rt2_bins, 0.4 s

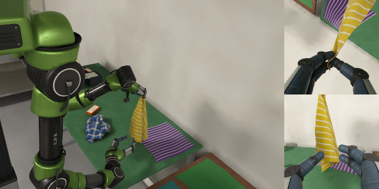R 479 -41 179, 92 38 9, 38 -93 0, 29, tips 0 -24 146, 12 22 146, -12 23 146. L 601 32 378, 77 -3 -64, -29 88 -38, 0, tips 0 3 143, 12 -2 146, -12 -1 147. Base. Camera -121 -848 1071, 54 66 -52, 80 -59 9

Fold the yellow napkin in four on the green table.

0 128 128 128 128 128 128 194 128 128 128 128 128 128 128 128 128 127 129 127 164 156 96 255 128 128 128 128 128 128 128 128 128 128 128 128
